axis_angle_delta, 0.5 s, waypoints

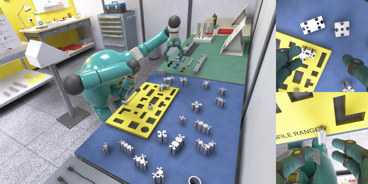R 342 -94 94, -40 -4 -91, 9 -100 1, 32, tips 0 -25 145, 12 24 146, -12 24 147. L 421 286 210, -1 0 -100, 84 54 -1, 67, tips 0 43 145, 12 -41 147, -12 -41 147. Base. Camera 1031 -585 655, -64 55 -55, 70 71 -11

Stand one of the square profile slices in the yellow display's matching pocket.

right position: -1.7 -0.3 -5.3; rotation: 0.59 0.46 -0.66 0.2; gripper: 3.2; thumb: 0.0 0.1 0.0; index: 0.0 0.0 0.0; middle: 0.0 0.0 0.0
left position: 0.0 0.0 0.0; gripper: 6.7; thumb: 0.0 0.1 0.0; index: 0.0 0.0 0.0; middle: 0.0 -0.1 0.0
